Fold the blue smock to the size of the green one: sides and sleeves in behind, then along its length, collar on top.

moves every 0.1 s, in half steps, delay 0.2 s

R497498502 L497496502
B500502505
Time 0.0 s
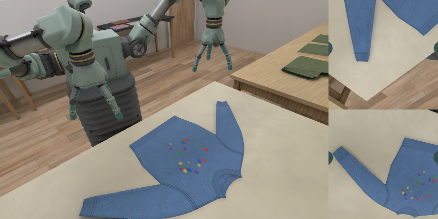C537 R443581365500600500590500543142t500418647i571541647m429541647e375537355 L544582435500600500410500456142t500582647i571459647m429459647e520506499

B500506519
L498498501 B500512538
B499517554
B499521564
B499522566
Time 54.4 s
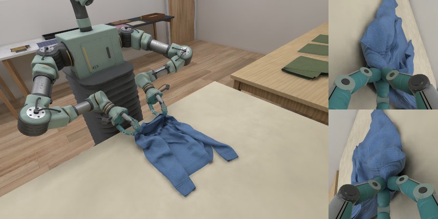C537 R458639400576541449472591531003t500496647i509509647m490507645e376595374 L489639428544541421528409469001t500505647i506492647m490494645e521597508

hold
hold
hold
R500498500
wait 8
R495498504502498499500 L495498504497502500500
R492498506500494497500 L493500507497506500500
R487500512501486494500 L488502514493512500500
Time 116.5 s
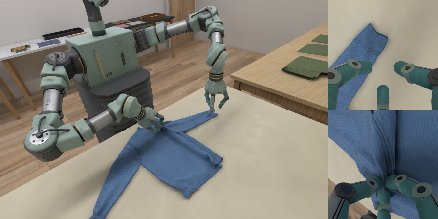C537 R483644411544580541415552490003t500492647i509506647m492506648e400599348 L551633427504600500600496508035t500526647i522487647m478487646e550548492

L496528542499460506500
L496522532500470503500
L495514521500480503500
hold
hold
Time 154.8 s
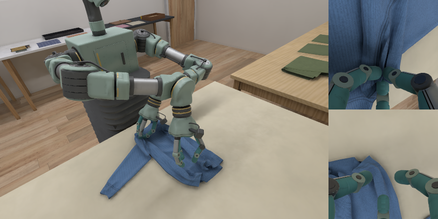C537 R507624344503592461401507508036t500474646i523513647m478513646e436555360 L463645396456581461482449416003t500508647i509494646m491494647e539600466

R435490475519548486500
R434492476519546486500
R435494478519546486500
R436494477519546486500
R438496478519548486500
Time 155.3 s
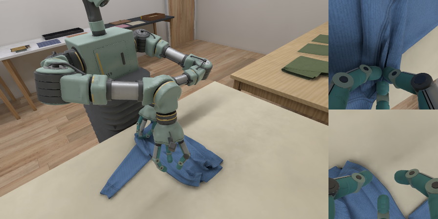C537 R495623339501596472409513540036t500474646i523513647m478513646e424553353 L463645396457581461482449416003t500508647i509494646m491494647e539600466

R439496480519548486500
R441498483518548487500e443498479
R441498483516550491500e447494484
R443500486513550493500e455492488
R445502488509552496500e461492491
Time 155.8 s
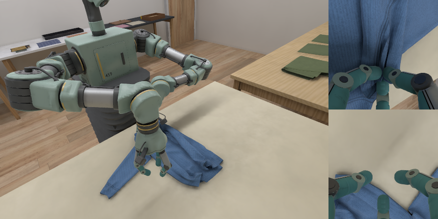C537 R483623335504599484428514567036t500474646i523513647m478513646e411552348 L463645396457581461482449416003t500508647i509494646m491494647e539600466

R446506490508552497500
R444508491506552498500
R445512492507552500500
R444514494507552500500
R446520497507554500500
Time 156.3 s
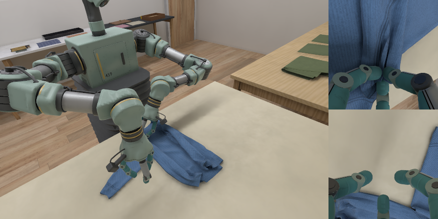C537 R472624333503599489455511589036t500474646i523513647m478513646e402550346 L462645396457581461482449416003t500508647i509494646m491494647e539600466

R444522498506554498500
R446524500506554498500
R447526501506552498500
R446528504507552500500
R446530504507552500500e470504497
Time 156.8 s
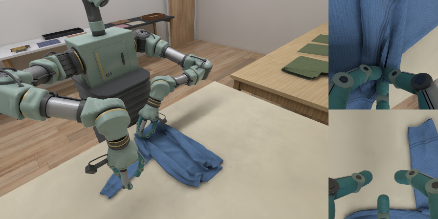C537 R462628331501600493489507599036t500474646i523513647m478513646e393550345 L462645396457581461482449416003t500508647i509494646m491494647e539600466

R447532506507552500500
R450534506506552501500
R456532507504546499500e471522494
R463528507504540499500e470532492
R473520507504528499500
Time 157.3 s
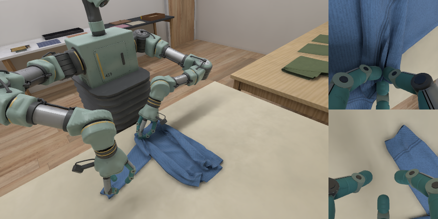C537 R452634332500600498524502597036t500474646i523513647m478513646e386550344 L462645396457581461482449416003t500508647i509494646m491494647e539600466

R481512504503520500500
hold
R495500504
hold
hold
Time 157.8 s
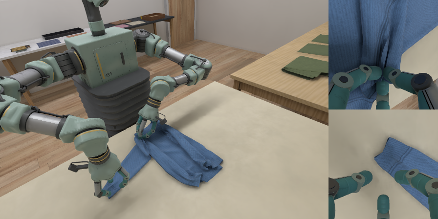C537 R446639333500600500542500591036t500474646i523513647m478513646e381554343 L462645395457581461482449416003t500508647i509494646m491494647e539600466

hold
hold
R501496504
R504496505
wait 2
R501496504
hold
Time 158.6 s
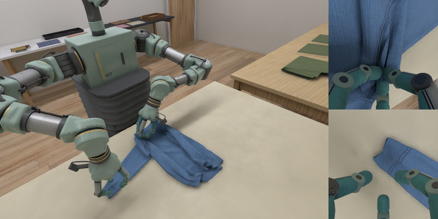C537 R446639333500600500543500590036t500474646i523513647m478513646e381554343 L462645396457581461482449416003t500508647i509494646m491494647e539600466

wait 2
R495498506499502498500
R488502511499504498500
R480508520500508500500
R473516524500512500500
R474522526500514500500
R478528524500514500500
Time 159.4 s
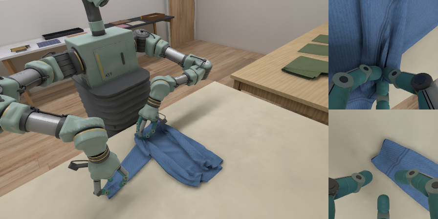C537 R445639334500600500545500590036t500474646i523513647m478513646e380554343 L462645396457581461482449416003t500508647i509494646m491494647e539600466

R484532516500512500500
R491534511500510500500
R495530506500508500500
R496524505
R500514503
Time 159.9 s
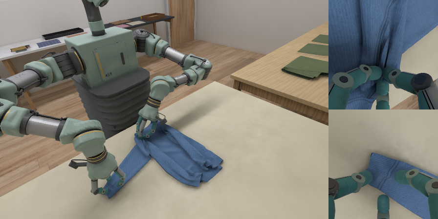C537 R441645338500600500552500585036t500474646i523513647m478513646e377557343 L462645396457581461482449416003t500508647i509494646m491494647e539600466

R500506503
hold
hold
Rt500504500i496497500m504497500
hold
Rt500504500i496497500
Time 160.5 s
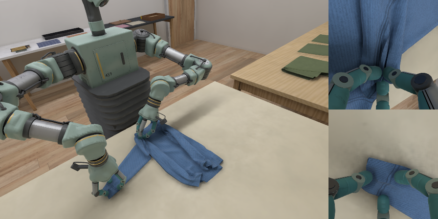C537 R441648338500600500554500584036t500474646i522513647m478513646e377559342 L462645396457581461482449416003t500508647i509494646m491494647e539600466

Rt500504500i496498500m504498500
Rt500504500i496498500m504498500
Rt500504500i496498500m504498500
Rt500504500i496498500m504498500
Rt500504500i496498500m504498500
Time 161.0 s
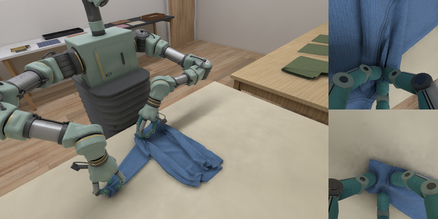C537 R441648338500600500554500584024t500480646i517510647m483510647e377559342 L462645396457581461482449416003t500508647i509494646m491494647e539600466

Rt500504500i496498500m504498500
Rt500504500i496497500m504497500
Rt500504500i496497500m504497500
Rt500504500i496497500m504497500
Rt500504500i495497500m505497500
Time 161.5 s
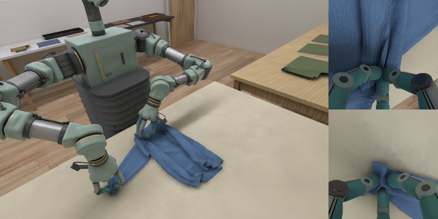C537 R441648338500600500554500584012t500486646i512507647m488507647e377559342 L462645396457581461482449416003t500508647i509494646m491494647e539600466

Rt500505500i495497500m505497500
Rt500505500i498499499m506497499
Rt500502500m507497499
Rt500503498i495497497m505498497
Rt500511494i484491492m515492491
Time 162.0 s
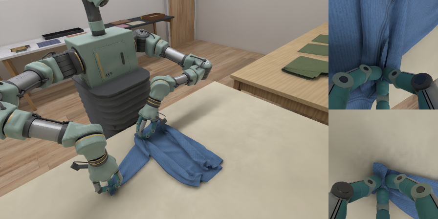C537 R441648338500600500554500584006t500489648i510506648m491505648e377559342 L462645396457581461482449416003t500508647i509494646m491494647e539600466

Rt500520489i474485483m524486482
Rt500525485i469482476m530483475
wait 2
R500494503
R500482503
R502462503500498500500
R505442504500496500500
R514426502500488500500 L501496504
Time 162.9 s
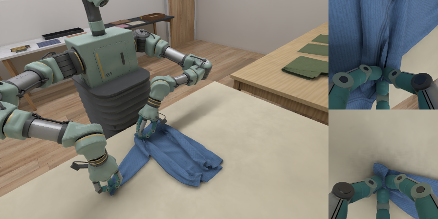C537 R441647338500600500554500584003t500491647i509506648m492504648e377558342 L462645396457581461482449416003t500508647i509494646m491494647e539600466

R526418501500478500500
R544418500498470501500
R562424500498464501500
R577432501500460500500 L502498503
R587440504500458500500e583476509
